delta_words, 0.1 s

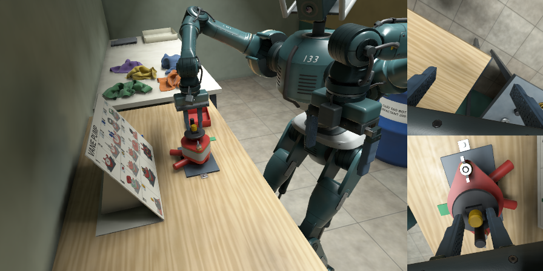R -70 479 918, 0 100 1, -97 0 -23, 33. L 232 335 483, 0 100 0, 50 0 -86, 110. Base. Camera 624, -4 49 87, 100 8 0

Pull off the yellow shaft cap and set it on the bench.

R right 0 close 24 B500500500
